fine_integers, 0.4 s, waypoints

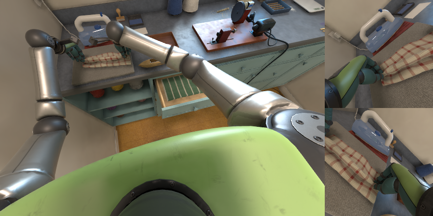R 691 46 963, 5 0 -100, 100 2 5, 0, tips 15 37 126, 21 50 126, 4 49 127, -12 48 122, -28 49 110. L 717 278 965, 5 -1 -100, -100 7 -5, 0, tips 17 -43 125, 21 -57 126, 4 -50 127, -12 -47 122, -27 -49 109. Camera 106 -17 1427, 37 -11 -92, -29 -96 0
69054,4611,96250,21718,22190,499,0,1521,3706,12588,2120,5033,12559,445,4874,12671,-1247,4753,12201,-2791,4929,10964,71685,27846,96481,-21239,22770,-600,0,1653,-4326,12531,2073,-5720,12567,385,-4980,12710,-1243,-4666,12187,-2729,-4853,10937

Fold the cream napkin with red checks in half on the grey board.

70015,4566,94059,21866,22334,209,0,1702,5788,11881,2017,4121,12259,471,4244,12364,-1246,4835,12199,-2783,4925,10964,72870,27765,93985,-21309,22881,-229,21,1643,-6015,11933,2012,-4890,12314,469,-4281,12336,-1243,-4660,12187,-2719,-4850,10937
